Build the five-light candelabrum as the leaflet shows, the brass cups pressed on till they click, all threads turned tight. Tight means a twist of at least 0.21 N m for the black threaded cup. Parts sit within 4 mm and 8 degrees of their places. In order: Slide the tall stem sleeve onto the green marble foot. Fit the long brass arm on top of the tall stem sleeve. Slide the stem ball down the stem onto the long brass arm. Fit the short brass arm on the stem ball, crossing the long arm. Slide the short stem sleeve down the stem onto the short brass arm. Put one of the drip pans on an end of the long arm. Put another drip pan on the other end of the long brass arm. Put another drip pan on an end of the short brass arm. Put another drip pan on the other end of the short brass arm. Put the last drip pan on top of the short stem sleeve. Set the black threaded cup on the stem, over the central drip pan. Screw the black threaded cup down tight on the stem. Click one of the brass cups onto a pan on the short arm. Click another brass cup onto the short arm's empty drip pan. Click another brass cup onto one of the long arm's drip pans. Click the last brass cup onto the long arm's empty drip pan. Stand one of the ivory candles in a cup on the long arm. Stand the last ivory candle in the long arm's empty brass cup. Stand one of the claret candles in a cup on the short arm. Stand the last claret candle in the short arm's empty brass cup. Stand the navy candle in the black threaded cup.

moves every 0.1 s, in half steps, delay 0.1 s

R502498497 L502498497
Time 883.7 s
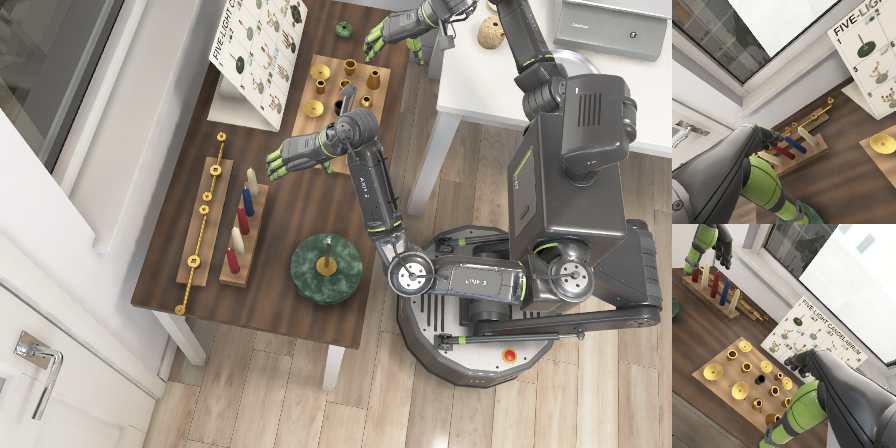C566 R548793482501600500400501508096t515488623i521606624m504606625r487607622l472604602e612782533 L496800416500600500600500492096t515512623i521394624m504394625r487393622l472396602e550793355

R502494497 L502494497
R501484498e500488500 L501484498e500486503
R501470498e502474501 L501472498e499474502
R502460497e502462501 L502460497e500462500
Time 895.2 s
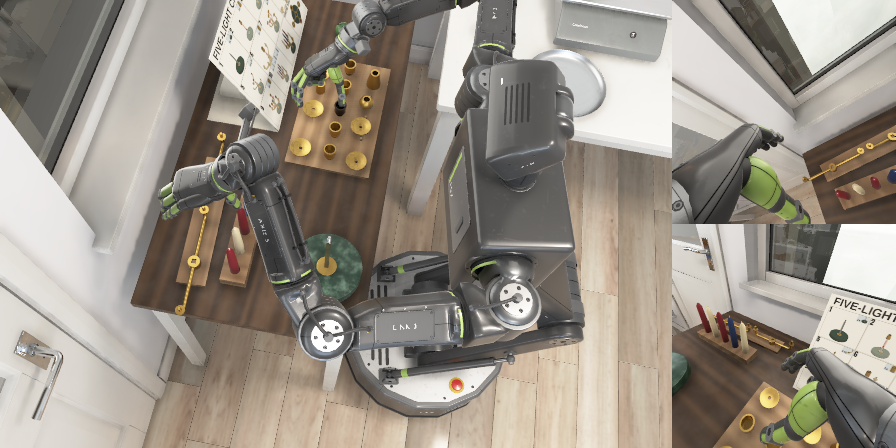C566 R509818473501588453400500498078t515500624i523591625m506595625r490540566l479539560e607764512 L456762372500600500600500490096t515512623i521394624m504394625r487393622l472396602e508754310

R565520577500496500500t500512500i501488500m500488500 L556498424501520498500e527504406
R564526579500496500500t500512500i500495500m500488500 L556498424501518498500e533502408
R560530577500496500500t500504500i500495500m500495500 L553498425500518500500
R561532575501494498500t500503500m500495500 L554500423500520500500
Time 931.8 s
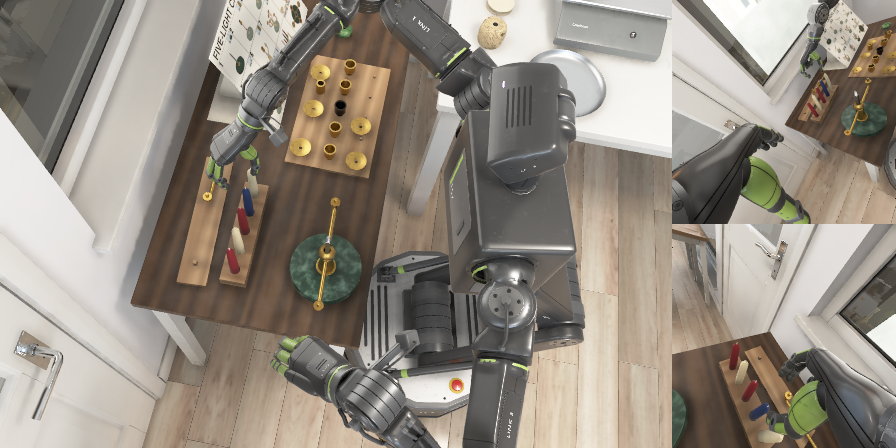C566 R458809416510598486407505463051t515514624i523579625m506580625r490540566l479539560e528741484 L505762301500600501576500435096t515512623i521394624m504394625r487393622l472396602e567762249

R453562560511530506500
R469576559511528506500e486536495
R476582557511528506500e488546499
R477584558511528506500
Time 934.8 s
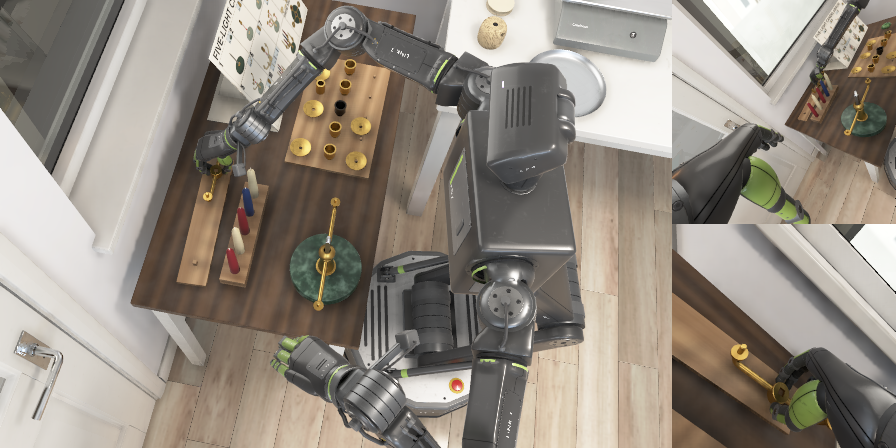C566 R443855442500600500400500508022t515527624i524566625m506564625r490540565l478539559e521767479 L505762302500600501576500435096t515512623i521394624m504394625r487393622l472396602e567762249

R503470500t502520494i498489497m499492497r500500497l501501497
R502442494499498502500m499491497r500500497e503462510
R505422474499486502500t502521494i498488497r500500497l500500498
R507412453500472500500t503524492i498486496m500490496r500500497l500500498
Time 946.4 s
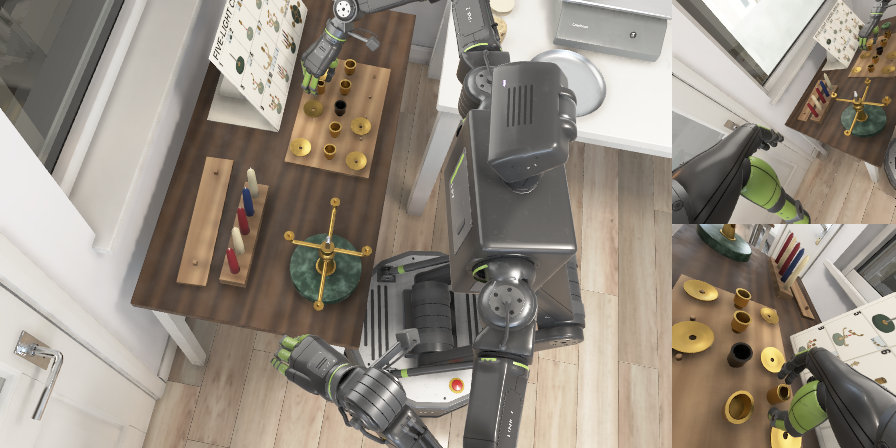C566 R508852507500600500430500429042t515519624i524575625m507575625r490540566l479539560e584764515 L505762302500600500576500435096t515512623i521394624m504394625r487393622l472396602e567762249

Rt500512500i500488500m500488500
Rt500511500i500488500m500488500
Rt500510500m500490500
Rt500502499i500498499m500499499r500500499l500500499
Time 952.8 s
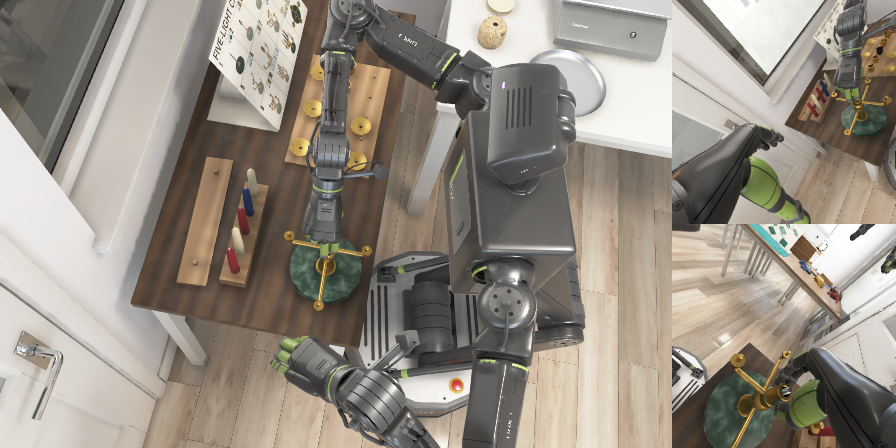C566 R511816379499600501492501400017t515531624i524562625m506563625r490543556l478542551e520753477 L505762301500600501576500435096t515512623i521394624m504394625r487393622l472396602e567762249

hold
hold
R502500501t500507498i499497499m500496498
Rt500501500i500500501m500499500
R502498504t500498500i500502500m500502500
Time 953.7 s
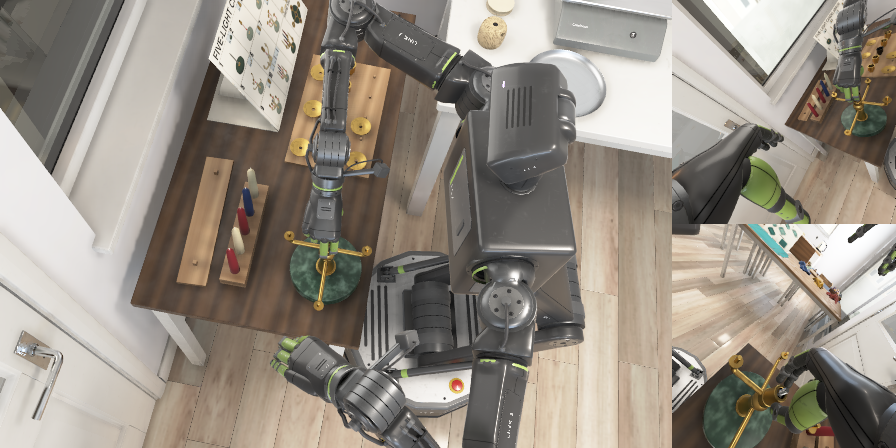C566 R512810379499600501492501400042t515519624i524576626m507576625r490543558l478541552e521751478 L505762301500600501576500435096t515512623i521394624m504394625r487393622l472396602e567762249

R559448511r500497504l501498504
R557482544m500503500r500497504l501499505e534486542
R539518578r500499505e555510573
R525538598500500497500l500501503
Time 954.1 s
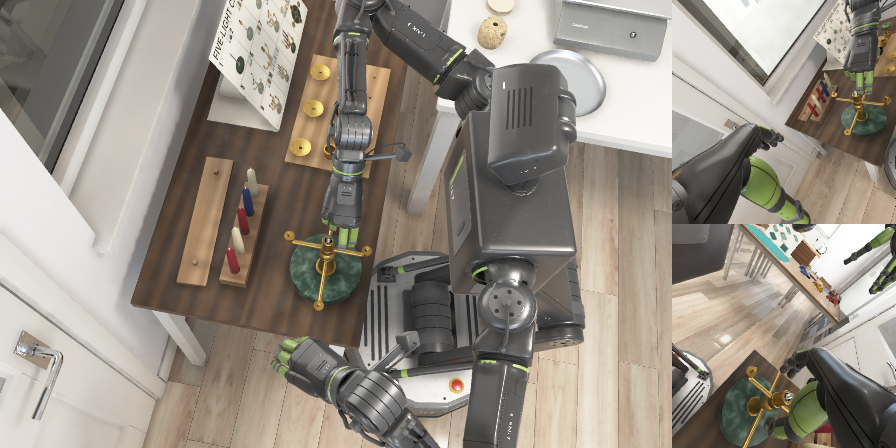C566 R522806388498600501492501400066t515506624i524588625m507588625r490540564l479539558e528748487 L505762301500600501576500435096t515512623i521394624m504394625r487393622l472396602e567762249

R517542602r500500502l500500501
R514542599r500500501l500500501
R515542598
R514544599
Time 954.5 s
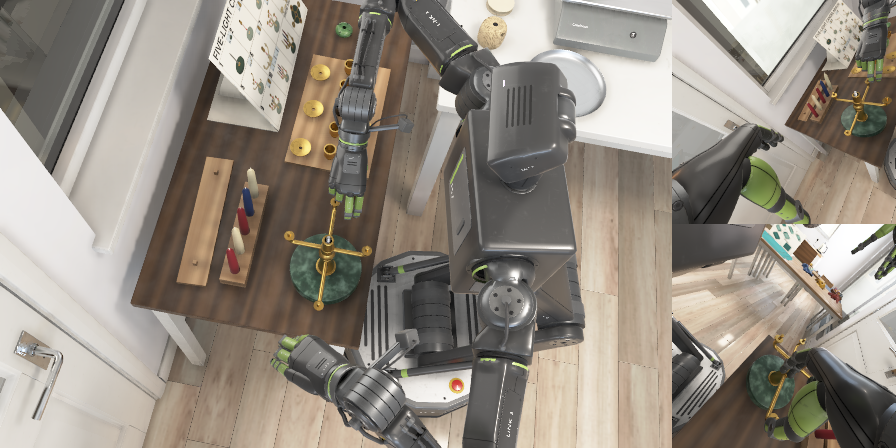C566 R525816410499600500492500400067t515506624i524588625m507588625r490540566l479539559e549757505 L505762302500600501576500435096t515512623i521394624m504394625r487393622l472396602e567762249

R514544599
R513548597
R511554593
R510562587
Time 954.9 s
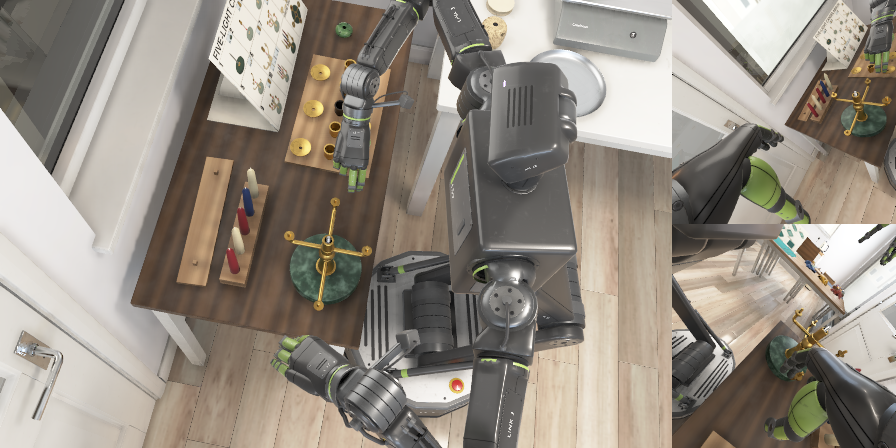C566 R528827431499600500492500400067t515506624i524588625m507588625r490540566l479539559e572762513 L505762302500600501576500435096t515512623i521394624m504394625r487393622l472396602e567762249

R510568582
R509570579
R508570573500500500500
R507562555
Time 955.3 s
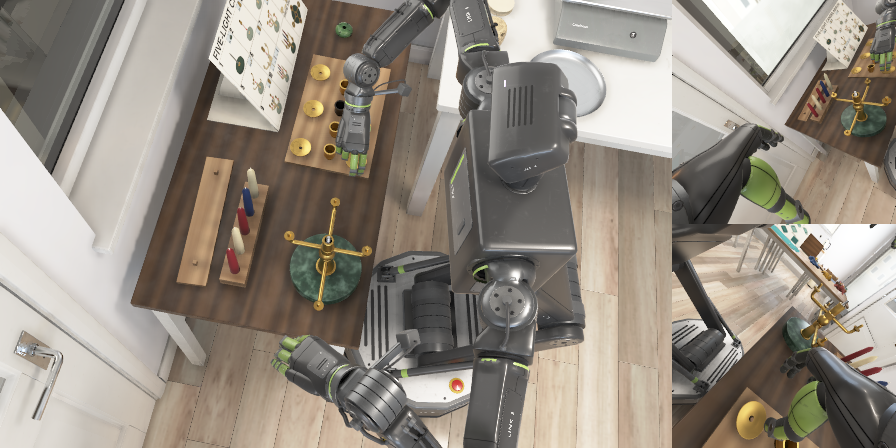C566 R530842448500600500491500400067t515506624i524588625m507588625r490540566l479539559e583763515 L505762302500600501576500435096t515512623i521394624m504394625r487393622l472396602e567762249

R505548531
R501526513
hold
hold
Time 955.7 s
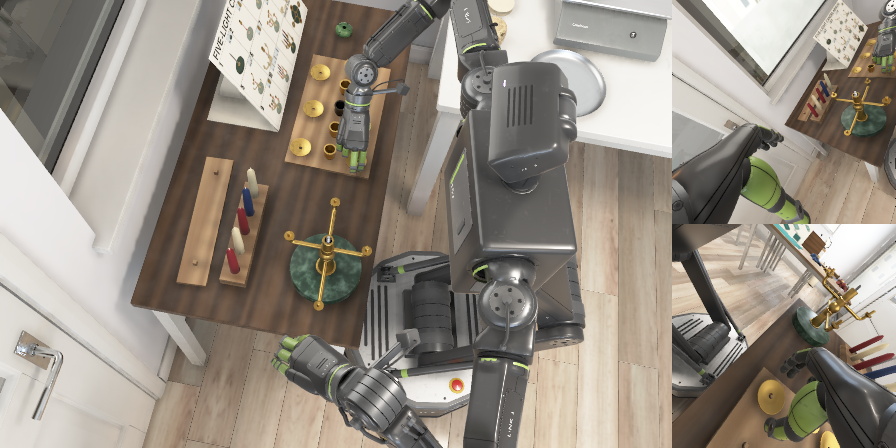C566 R531849453500600500491500400067t515506624i524588625m507588625r490540566l479539560e583764515 L505762302500600500576500435096t515512623i521394624m504394625r487393622l472396602e567762249

hold
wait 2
R500498497
hold
hold
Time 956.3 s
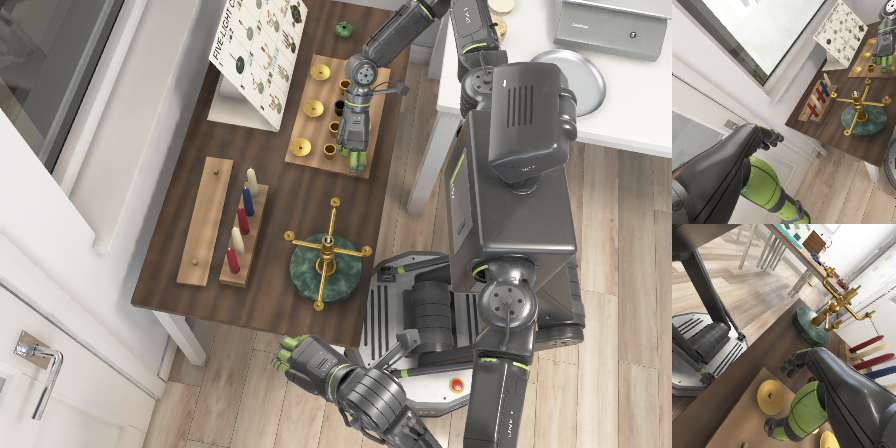C566 R531849453500600500492500400067t515506624i524588625m507588625r490540566l479539560e582764515 L505762302500600500576500435096t515512623i521394624m504394625r487393622l472396602e567762249

hold
R500512500
R501528498
R503534500
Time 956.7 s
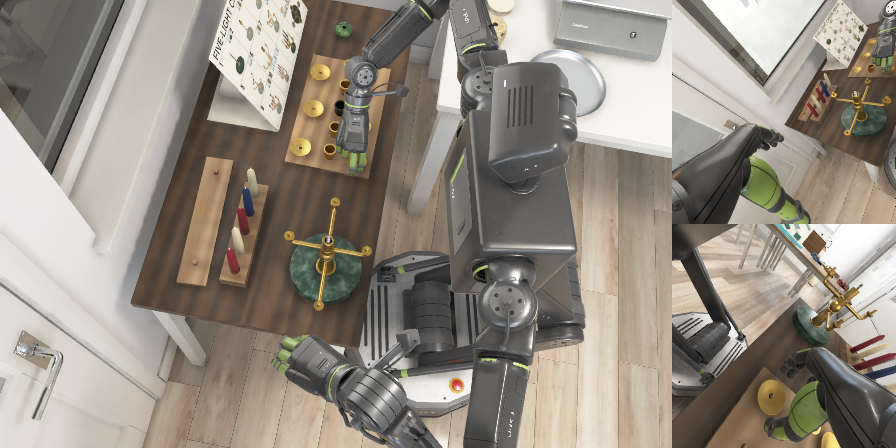C566 R530851452499600500491500400067t515506624i524588625m507588625r490540566l479539560e582764515 L505762302500600500576500435096t515512623i521394624m504394625r487393622l472396602e567762249

R502530501
R500516500
R500504500
hold
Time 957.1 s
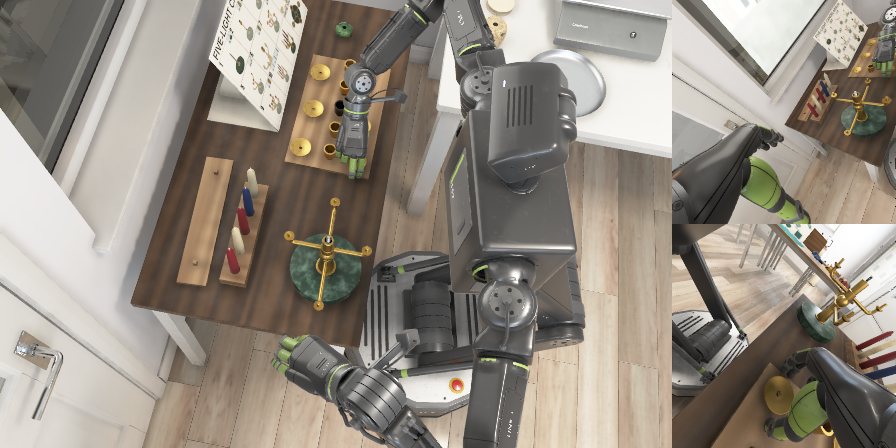C566 R531856452500600500491500400067t515506624i524588625m507588625r490540566l479539560e578766514 L505762302500600500576500435096t515512623i521394624m504394625r487393622l472396602e567762249

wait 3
R502500501t500500501
hold
hold
Rt501499500
hold
Rt501503500i500493500m500494500
Rt500510500i500487500m500488500
Ri500487500m500488500
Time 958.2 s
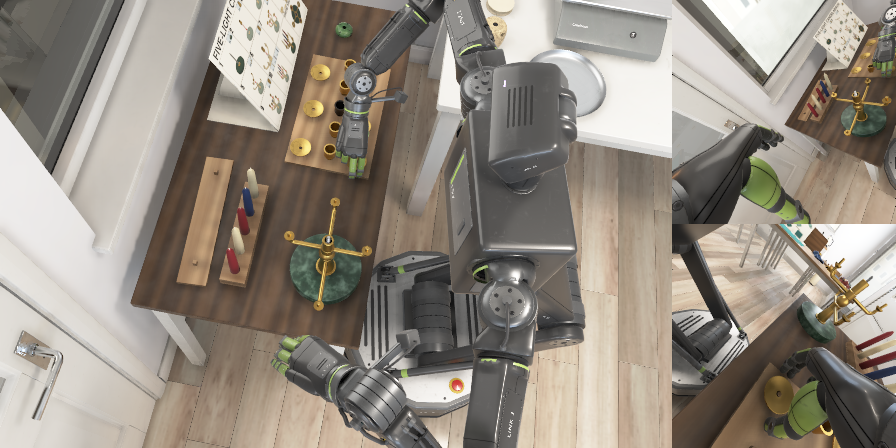C566 R531856452499600501492501400064t515507625i524586625m507586625r490540566l479539560e578766514 L505762302500600500576500435096t515512623i521394624m504394625r487393622l472396602e567762249

Rt500510500i499500500m500501500
Rt500499500i499500500m500499499
Rt501506499i500499499m500494498r500500499l500500499
Rt501512498i500492499m500489498r500500497l501500497
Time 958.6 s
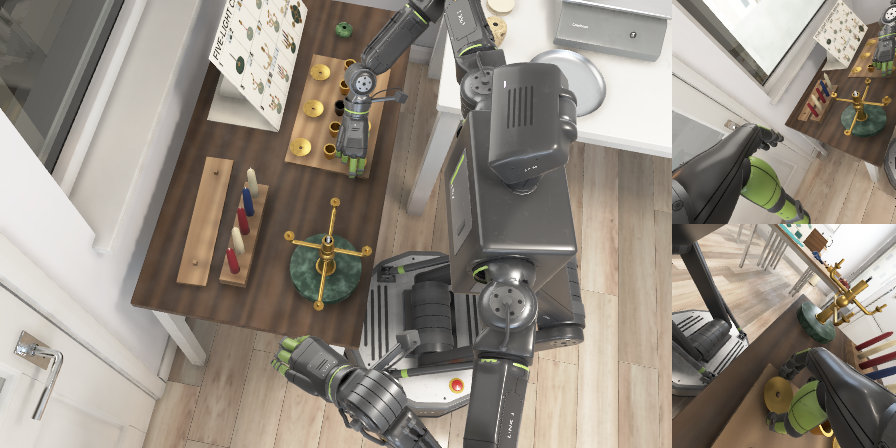C566 R531856452499600500491500400054t515513625i523581625m507585626r490540566l479539560e578766514 L505762302500600501576500435096t515512623i521394624m504394625r487393622l472396602e567762249

Rt501514498i500493499
R502498501t501511499i500497500m499490499r500500497l501500497
R500476500t501515498i499495500m499487498r500500497l500500497
R500448490t501516497i499492499m500488498r500500497
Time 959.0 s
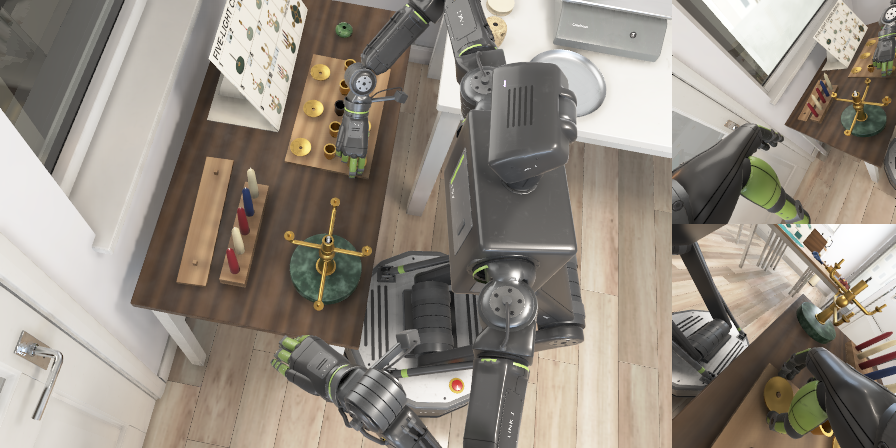C566 R531856452499600500492500400049t515515624i524577625m506581625r490540563l479539556e579766514 L505762302500600501576500435096t515512623i521394624m504394625r487393622l472396602e567762249

R496430462t501518497i499489498r500500497l500501498
R492424437t501518497i499488498m500490498r500501497l500501498
R490422423t501520497
R488424422i499490499l500501498e449490495
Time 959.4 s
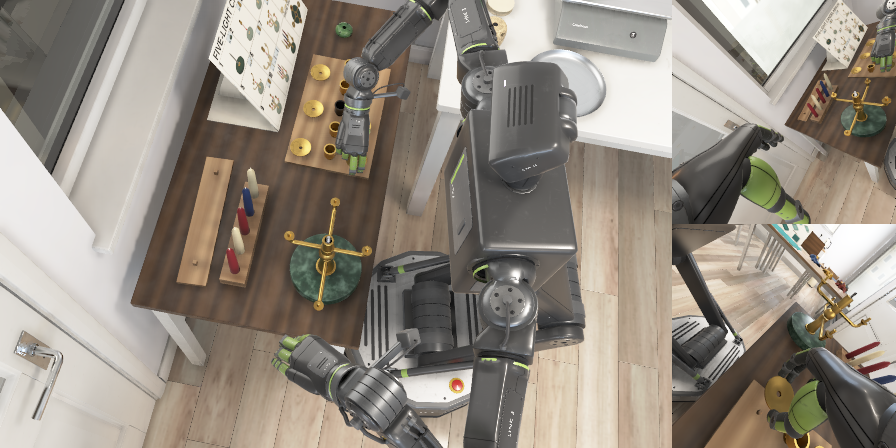C566 R530843445499600500492500400045t515516624i524576625m506577625r491540559l479540553e580764515 L505762302500600500576500435096t515512623i521394624m504394625r487393622l472396602e567762249

R489426420r499501498e436484490
R490430418e423482486
R491438414e415478474
R489442410t501520496r500502499l500501499e403476463
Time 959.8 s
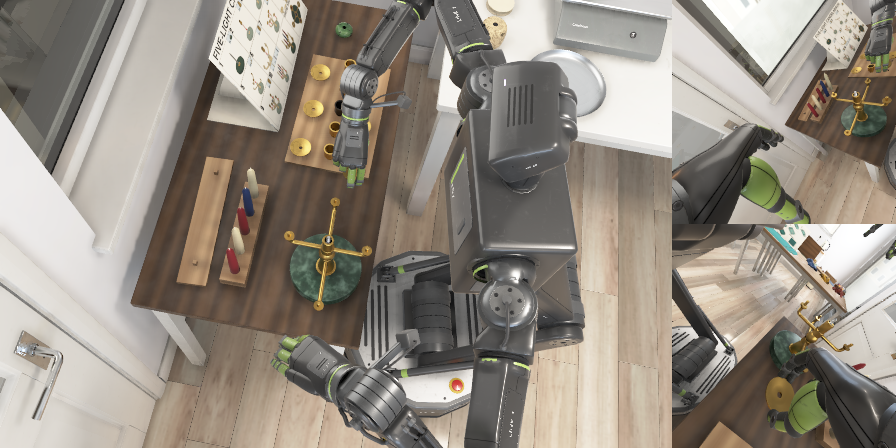C566 R527825425499600501492501400045t515516624i524576625m506577625r490541557l478541551e561760511 L505762302500600500576500435096t515512623i521394624m504394625r487393622l472396602e567762249

R490444406
R491448404
R490450406
R490450406e412458428
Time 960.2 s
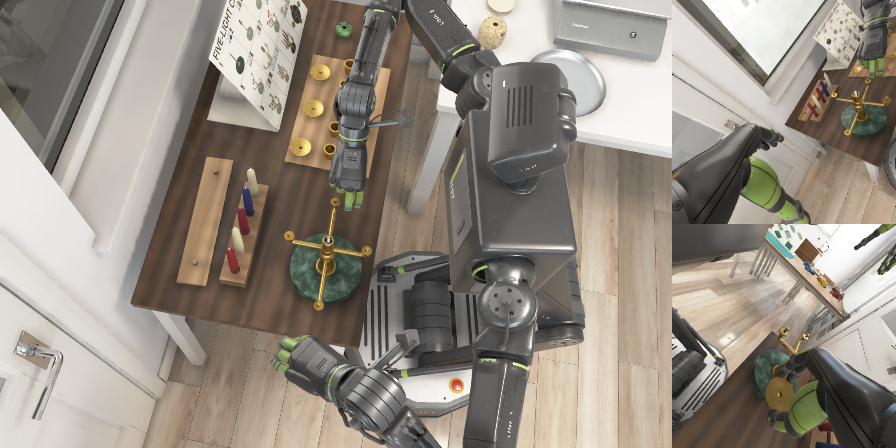C566 R524813404500600501492501400045t515516624i524576625m506577625r490543556l478542551e539753498 L505762302500600500576500435096t515512623i521394624m504394625r487393622l472396602e567762249

R490448406e420452419
R490450406
R487458403
R481470404
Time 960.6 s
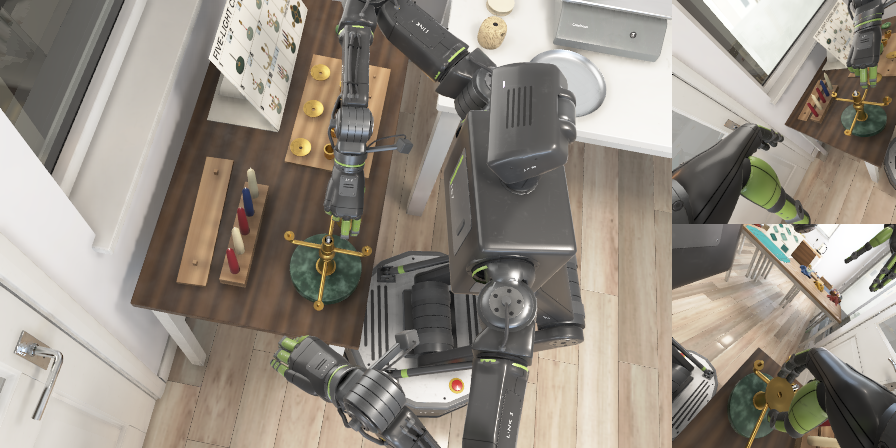C566 R521803383500600501492501400045t515516624i524576625m506577625r490543556l478542551e523744479 L505762301500600500576500435096t515512623i521394624m504394625r487393622l472396602e567762249

R468498409e450492409
R456526415e457510414
R451544422e462528417
R449550428e469536425
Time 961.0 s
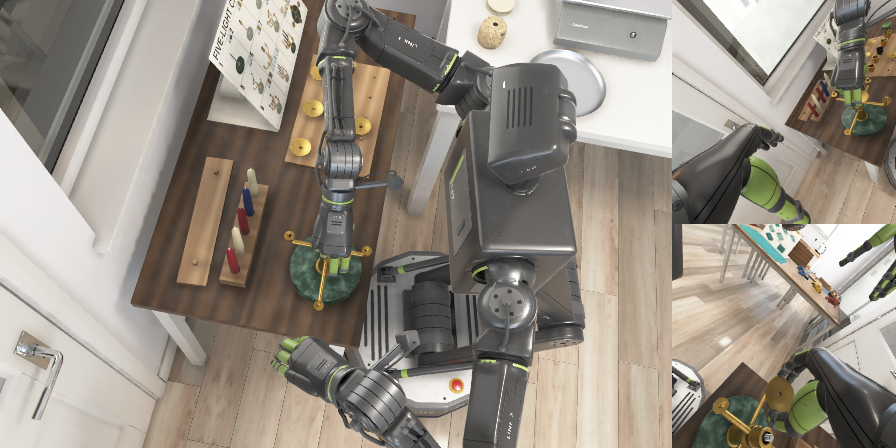C566 R513805362500600501492501400045t515516624i524576625m506577625r490543556l478542551e513746459 L505762301500600500576500435096t515512623i521394624m504394625r487393622l472396602e567762249

R455544440e477534436
R466536455e485530447
R481518479
R495504496
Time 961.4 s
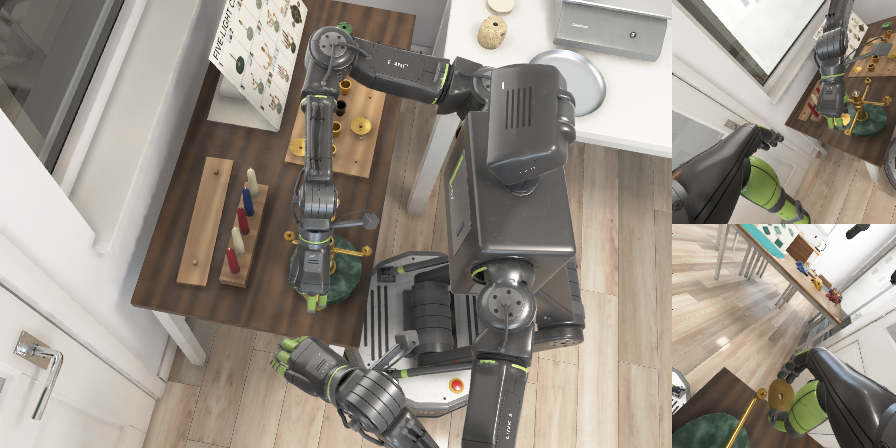C566 R505813349500600501492501400043t515517624i524574625m506577625r490543556l478542551e509751448 L505762301500600501576500435096t515512623i521394624m504394625r487393622l472396602e567762249

hold
Rt502520496i499489498m500489497
hold
hold
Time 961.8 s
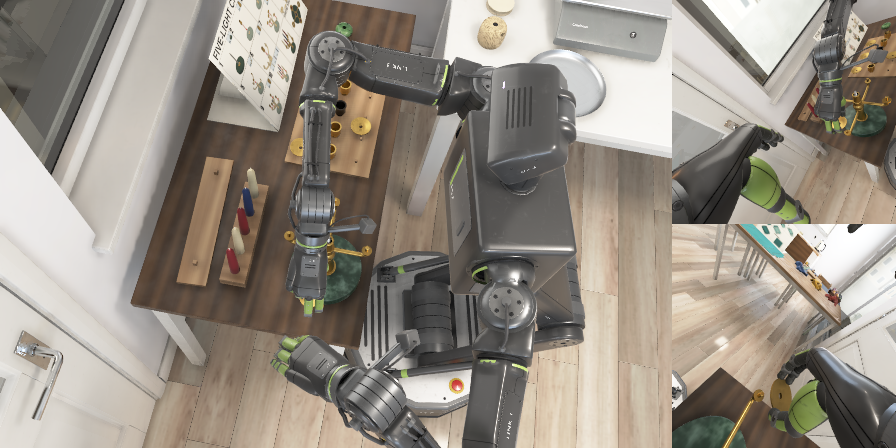C566 R504814349500600500492500400041t514518624i524574625m506576625r490543556l478542551e509751448 L505762302500600501576500435096t515512623i521394624m504394625r487393622l472396602e567762249

hold
hold
hold
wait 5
R509504502497500510500
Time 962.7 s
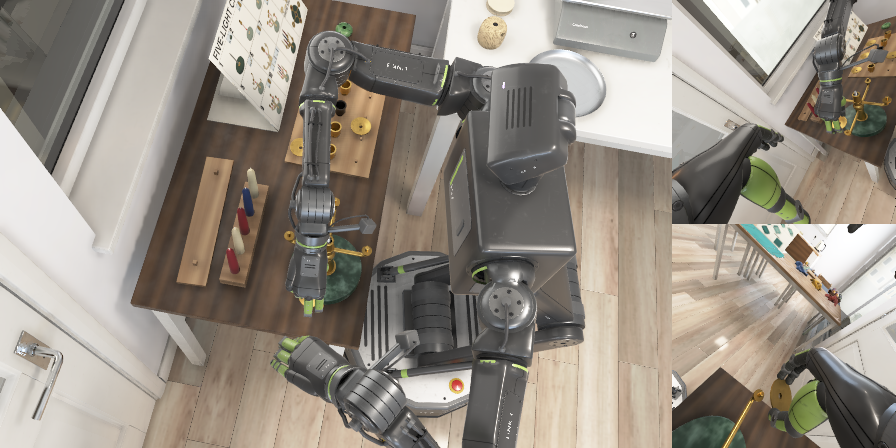C566 R504814349500600500492500400041t514518624i524574625m506575625r490543556l478542551e509751448 L505762301500600501576500435096t515512623i521394624m504394625r487393622l472396602e567762249

R517508500495500524500
R522510501495500531500
R524512501493500532500
R523512499495500531500
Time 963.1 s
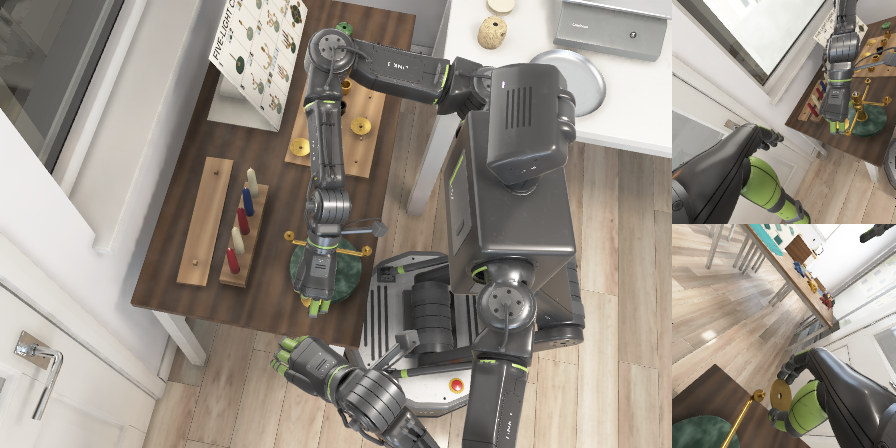C566 R506816349485599498492497400041t514518624i524574625m506575625r490543556l478542551e510749448 L505762301500600501576500435096t515512623i521394624m504394625r487393622l472396602e567762249

R518508499495500526500
R510504500497500515500
R504500501t503520497i498489498
hold
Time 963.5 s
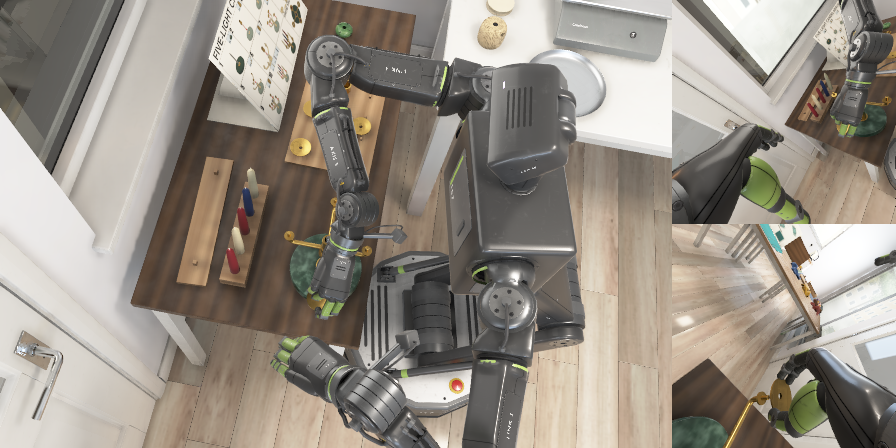C566 R509818348468595494493492401041t514518624i524574625m506575625r490543556l478542551e509754448 L505762301500600501576500435096t515512623i521394624m504394625r487393622l472396602e567762249

hold
hold
hold
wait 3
R499512502497500498500
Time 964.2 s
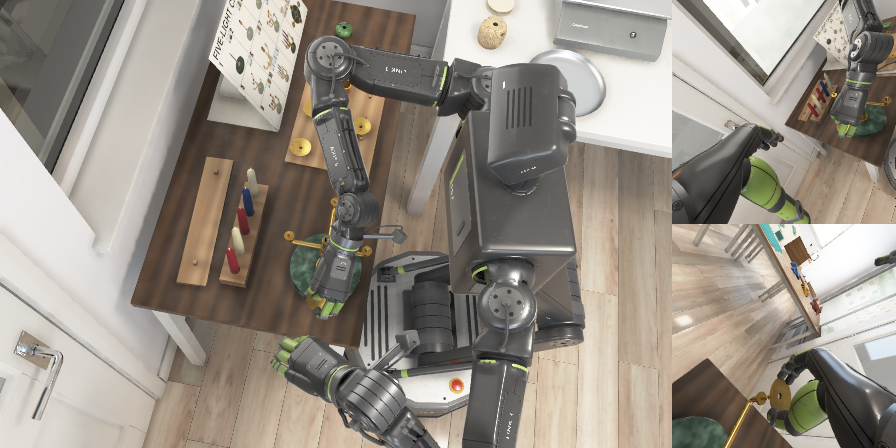C566 R509818348468595494493492401042t516518625i523574625m506575625r490543556l478542551e509754448 L505762301500600501576500435096t515512623i521394624m504394625r487393622l472396602e567762249

R497524500496500495500
R497522500e498512499
R499512502498500499500
R503510502
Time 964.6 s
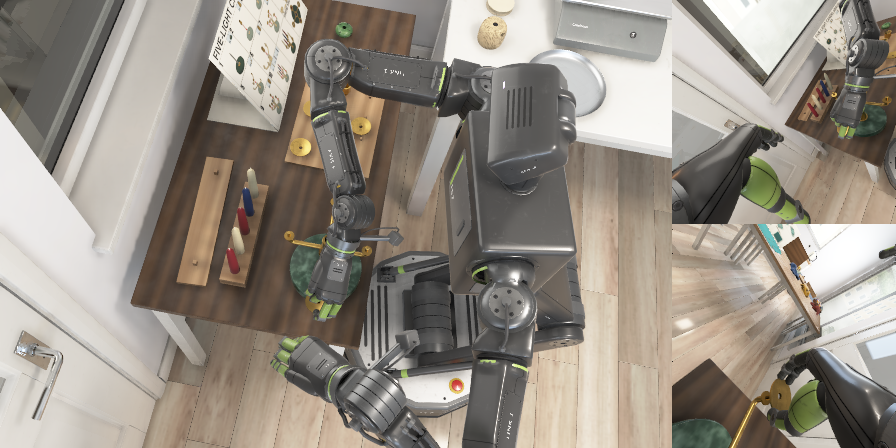C566 R509822348470595493493490401042t516518625i523574625m506575625r490543556l478542551e509757448 L505762301500600501576500435096t515512623i521394624m504394625r487393622l472396602e567762249

R503514502
R499514502
R496514502
R498514503t501521496m501490498
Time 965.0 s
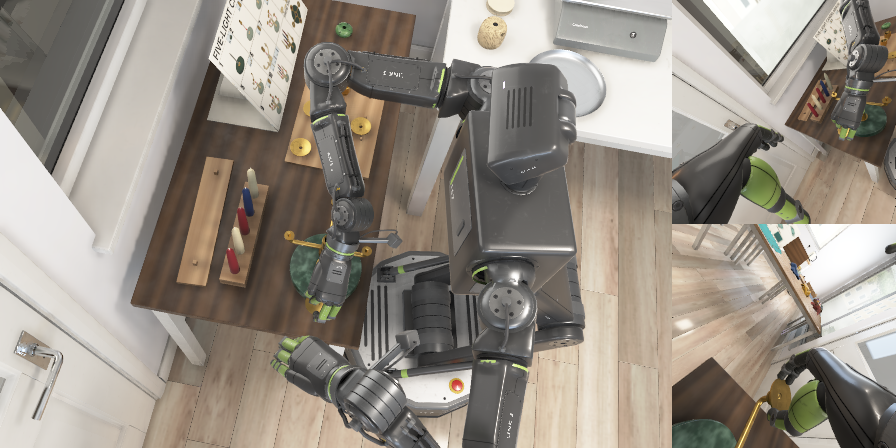C566 R508825348470595493493490401042t516518625i523574625m506575625r490543556l478542551e509760448 L505762301500600501576500435096t515512623i521394624m504394625r487393622l472396602e567762249

R499510502t500517496i499491498m501492498
R500504503t500514497i499492498m500493498
Rm500493498
Rt502515497m500492498
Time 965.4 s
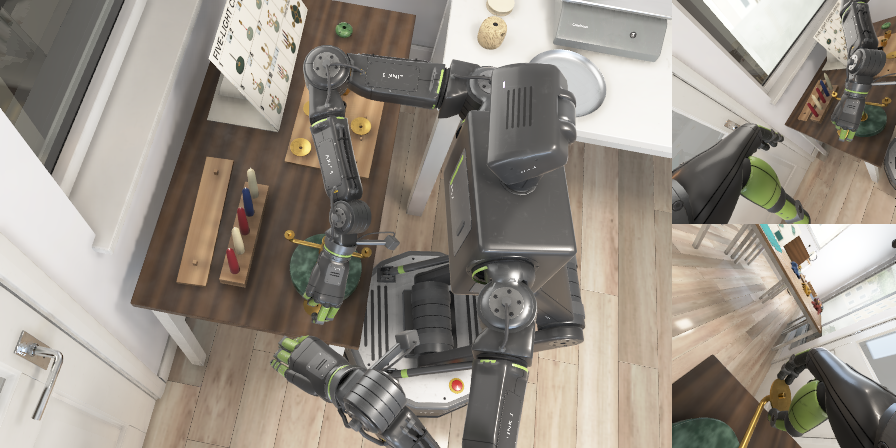C566 R508827348470595492493490401042t514518624i524574625m507575625r490543556l478542551e509761448 L505762301500600501576500435096t515512623i521394624m504394625r487393622l472396602e567762249

R502498501t503517497i498491499m500491498
Rt502514498i499493499m500493498
Rt500505500i500497500m500498500
R502496501t499499500i500501500m500501500
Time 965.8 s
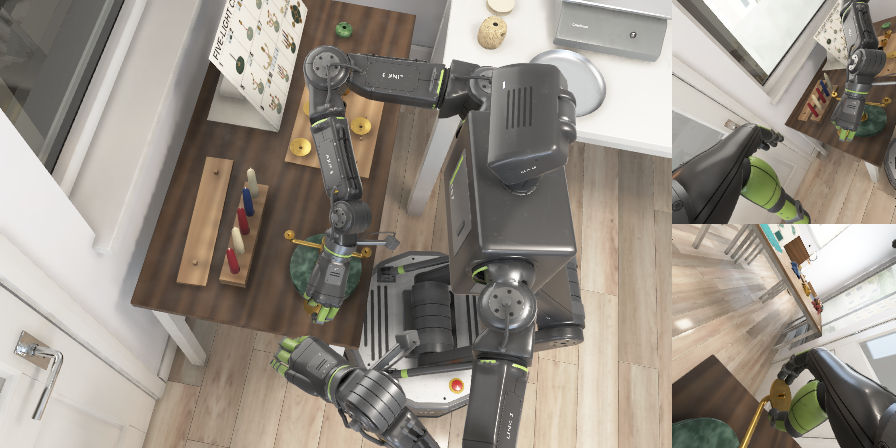C566 R508827348470595493493490401042t515518624i524574625m506575626r490543556l478542551e509761448 L505762301500600501576500435096t515512623i521394624m504394625r487393622l472396602e567762249

Rt500497500i500503500m500504500
R503490502t500495500i500505500m500506500
R501470506t501488500i500512500m500512500r500498504l500499504
R497446515t501491500r500499503l500499503
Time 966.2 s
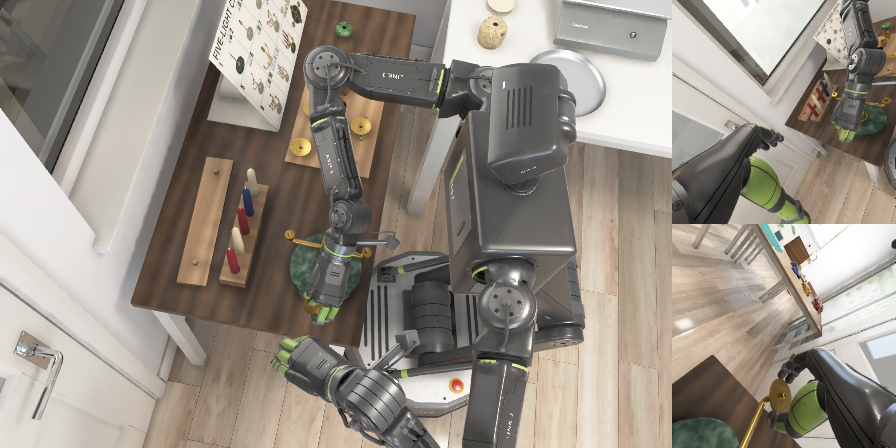C566 R508827348470595492493490401049t514514624i524577625m506579626r490543556l478542551e509761448 L505762301500600501576500435096t515512623i521394624m504394625r487393622l472396602e567762249

R482436541501498496500r500498506l501498505
R469436569502496494500t500499500r500499504l500499502e527416562
R464436583502496494500r500500504l500500502e538412570
R464438586503496492500r500500502l500500502e544428572
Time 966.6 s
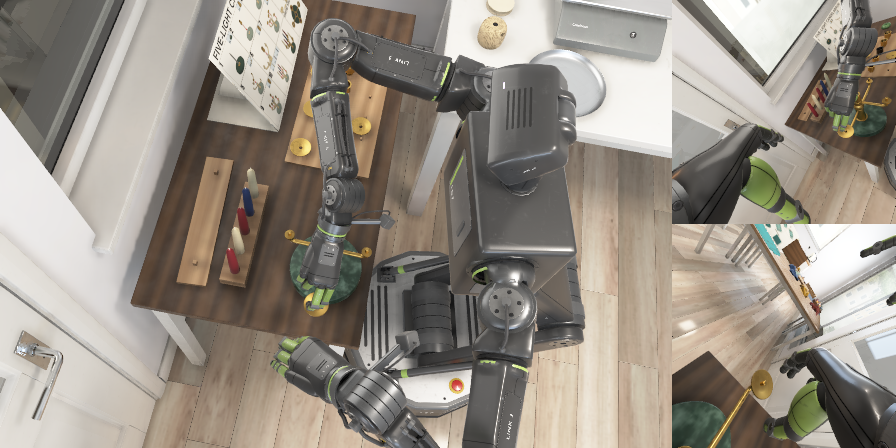C566 R503813359473596493494491401067t515505624i524588625m506588626r490541562l478540556e514743461 L505762301500600501576500435096t515512623i521394624m504394625r487393622l472396602e567762249

R465446588503496492500r500500502
R470458592503496492500r500500502
R482480601503494492500r500500502l501500502
R493502607503494492500
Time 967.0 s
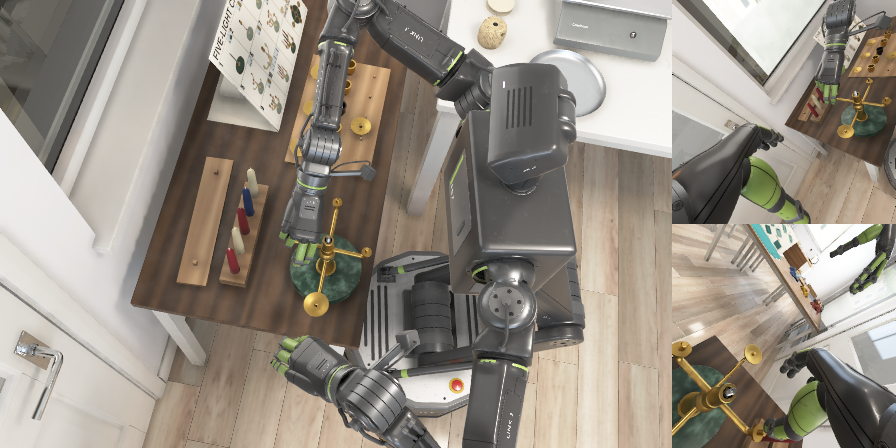C566 R495802378478597494497493400067t515506624i524588625m506588626r490541565l478540558e524740479 L505762301500600501576500435096t515512623i521394624m504394625r487393622l472396602e567762249

R501518607503496492500r500499501e550540577
R503524607503496492500e555538570
R503524607503494492500l500499501e558536563
R501524607503494492500e558534555
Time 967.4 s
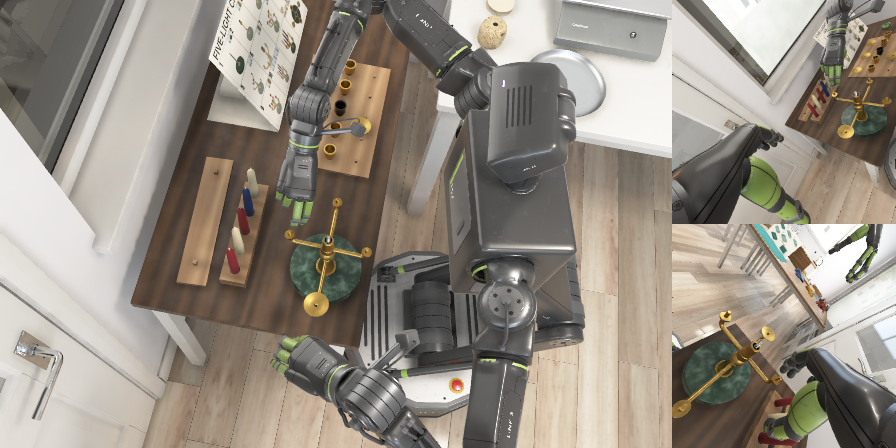C566 R495806399483598495499494400067t515506624i524588625m506588626r490540566l479540559e534746492 L505762302500600501576500435096t515512623i521394624m504394625r487393622l472396602e567762249

R501524607505496494500e557530547
R502524606505496494500e558528543
R501532603503496492500e549524531
R500544597503496492500
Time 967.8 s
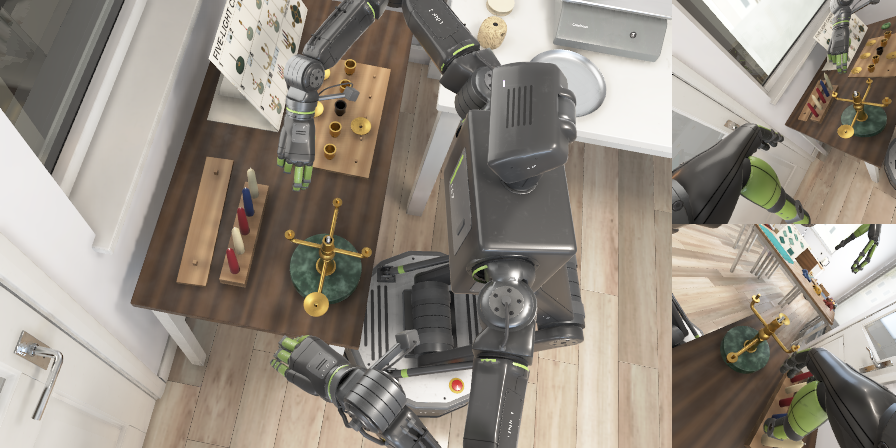C566 R495812425489599496503497400067t515506624i524588625m506588626r490540566l479539560e549755505 L505762302500600501576500435096t515512623i521394624m504394625r487393622l472396602e567762249

R500558587504496495500
R501570580504496495500
R500576574503496492500
R499578572503496492500
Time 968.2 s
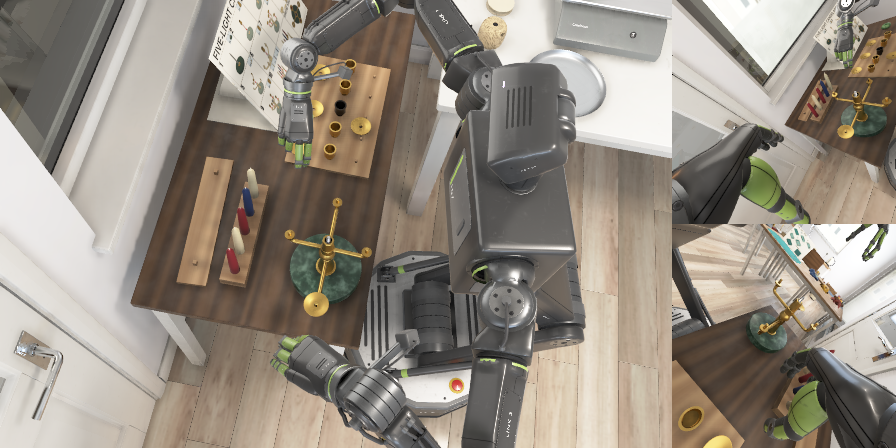C566 R495824442493600498505498400067t515506624i524588625m506588626r490540566l479539560e554759508 L505762302500600501576500435096t515512623i521394624m504394625r487393622l472396602e566762249

R499578572504496495500e498518499
R501576570504496495500e489518494
R500566550504496495500
R501552528
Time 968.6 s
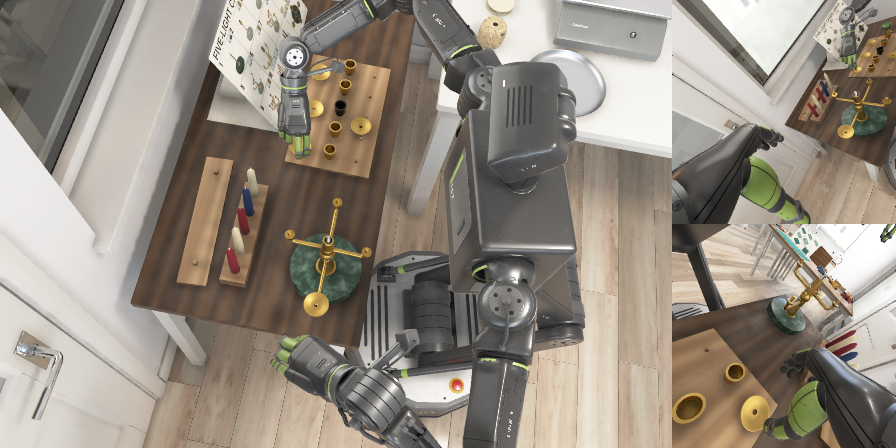C566 R495842458499600499508499400067t515506624i524588625m506588626r490540566l479539560e554764508 L505762302500600500576500435096t515512623i521394624m504394625r487393622l472396602e567762249

R502526511
hold
hold
hold
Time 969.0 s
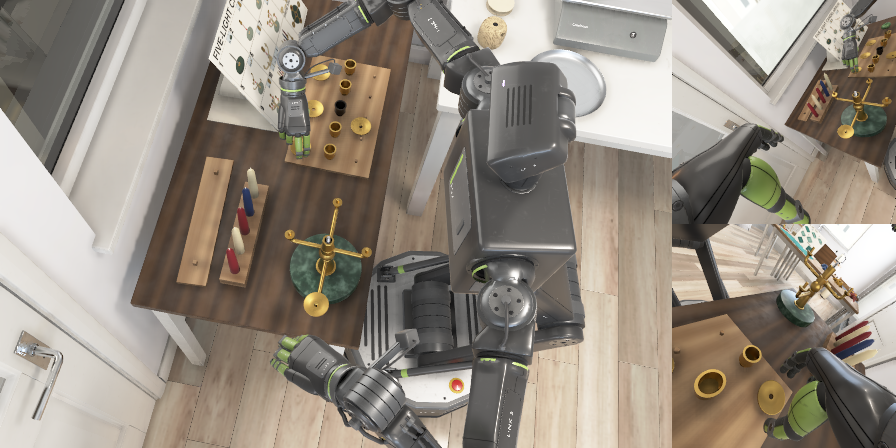C566 R495849462500600500509500400067t515506624i524588625m506588626r490540566l479539560e552767507 L505762302500600500576500435096t515512623i521394624m504394625r487393622l472396602e567762249

hold
R500498500
hold
R501498498
hold
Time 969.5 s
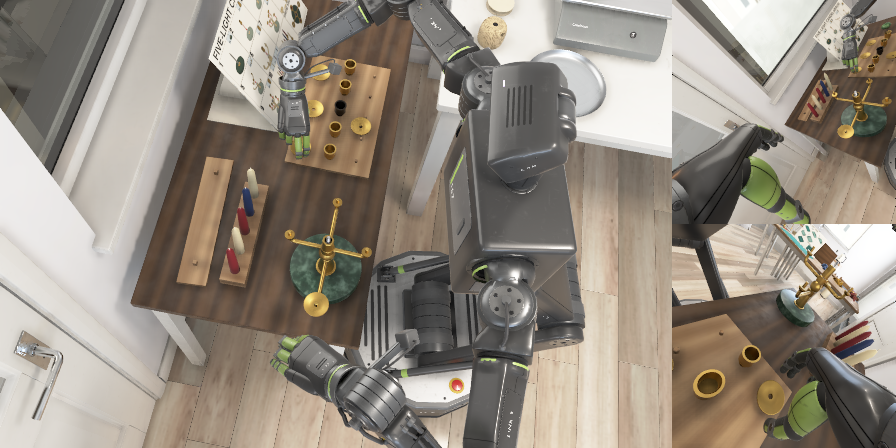C566 R495849462500600500509500400067t515506624i524588625m506588626r490540566l479539560e552767507 L505762302500600500576500435096t515512623i521394624m504394625r487393622l472396602e567762249

hold
hold
R503512500
R503528500
R502532501
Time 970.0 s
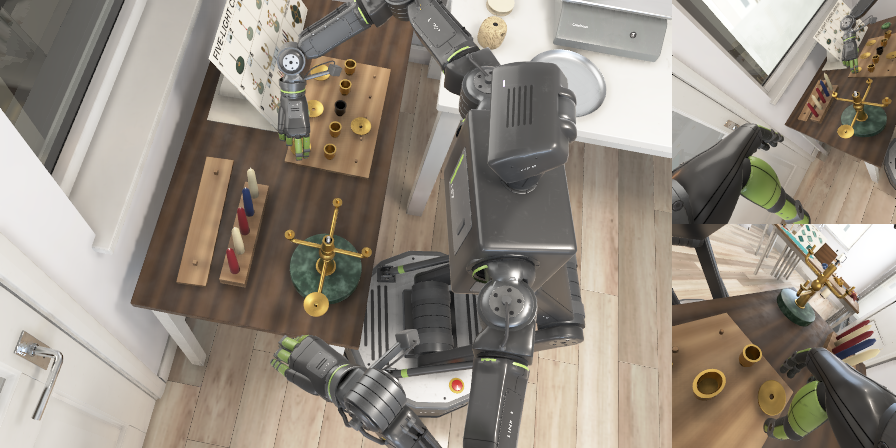C566 R495851462500600500509500400067t515506624i524588625m506588626r490540566l479539560e552767506 L505762302500600500576500435096t515512623i521394624m504394625r487393622l472396602e567762249

R502528501
R500516500
hold
hold
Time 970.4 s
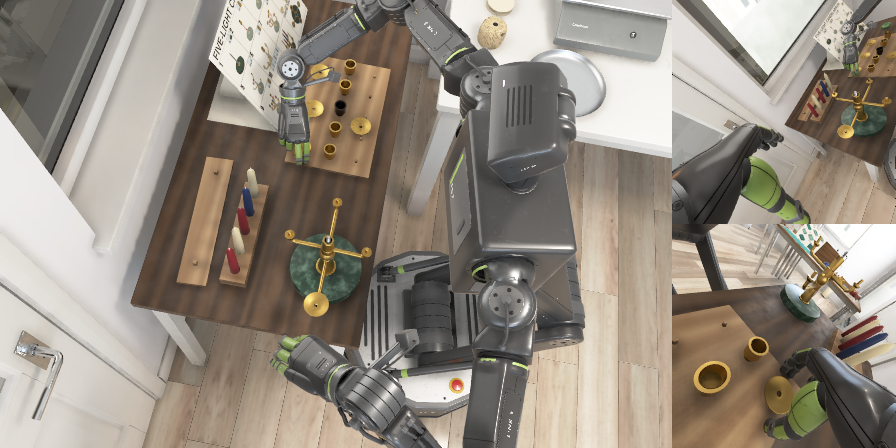C566 R495856462500600500509500400067t515506624i524588625m507588625r490540566l479539560e550770505 L505762302500600500576500435096t515512623i521394624m504394625r487393622l472396602e567762249

hold
R503500500
R503504500
R502506501
R502498501
Rm499500500
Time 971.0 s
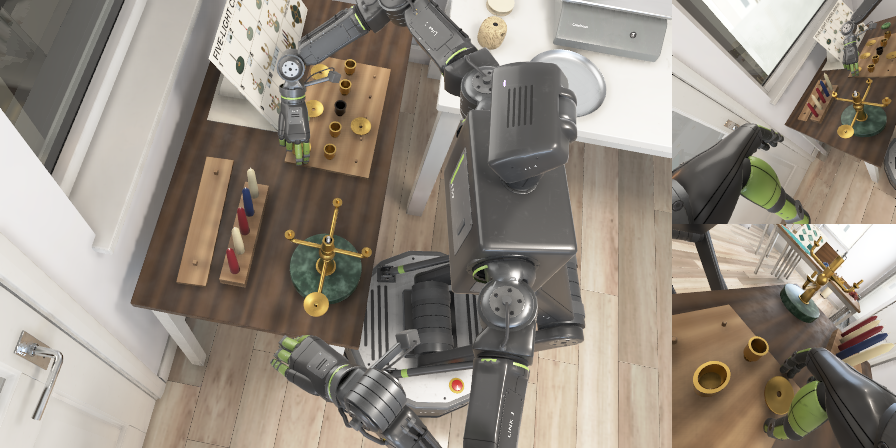C566 R495856461500600500509500400067t515506624i524588625m506588625r490540566l479539560e550770505 L505762302500600501576500435096t515512623i521394624m504394625r487393622l472396602e567762249

hold
hold
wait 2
Rt500509500i500491500m501491500
Rt500512500i500488500m501488500
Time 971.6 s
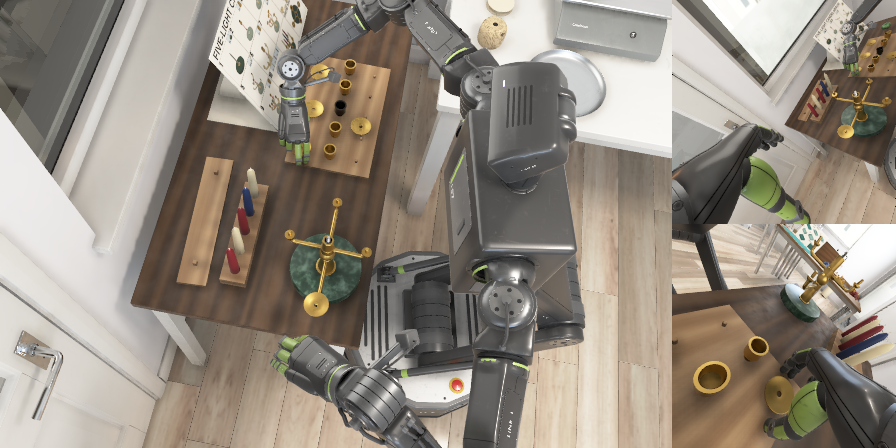C566 R495856462500600500509500400063t515507625i524586625m506586625r490540566l479539560e550770505 L505762302500600500576500435096t515512623i521394624m504394625r487393622l472396602e567762249

Rt500511500i500488500m500488500
Rt500509500i500495500m500495500
Rt500501500i500499500m500499500
Rt501509499i499496499m500496499r500500498l500501498
Rt501516497i499492499m500492498r500500497l501500497
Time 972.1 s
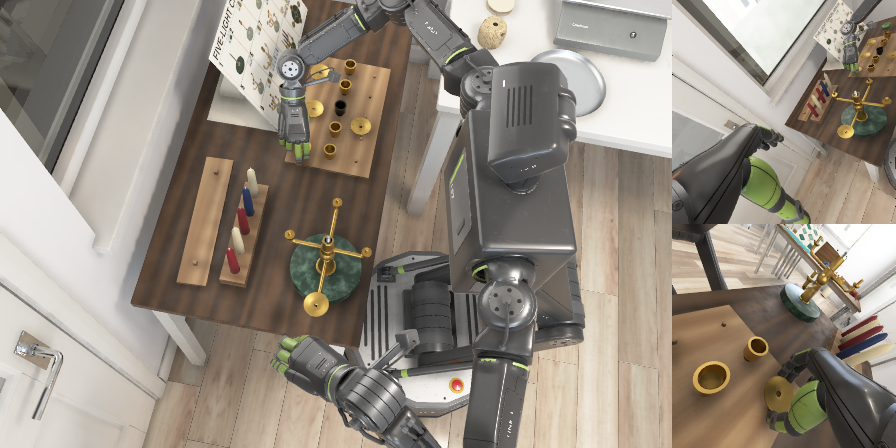C566 R495856461500600500509500400048t515514625i524578626m506578625r490540566l479539560e550770505 L505762302500600501576500435096t515512623i521394624m504394625r487393622l472396602e567762249

Rt501520496i499490498m500491497r500500497l501500497
R503488500t501521496i499488498m500489497r500500497l501501497
R504464495r500500497l501500497
R509438482500494500500r500500497l500500498
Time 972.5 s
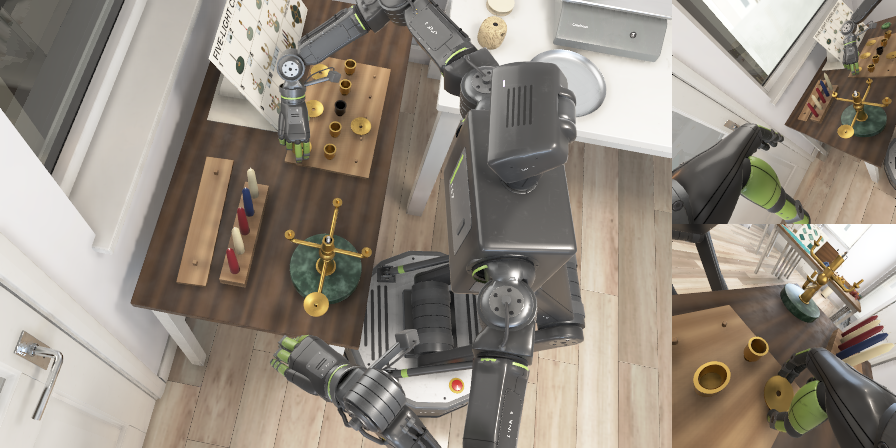C566 R495854462500600500509500400045t515516624i524577625m506577625r490540562l479540556e551769506 L505762302500600500576500435096t515512623i521394624m504394625r487393622l472396602e567762249

R522428454500486500500r500500497l500500498
R531426434500478500500
R534426423500476500500r500501497l500501498e490472497
R534428420500476500500
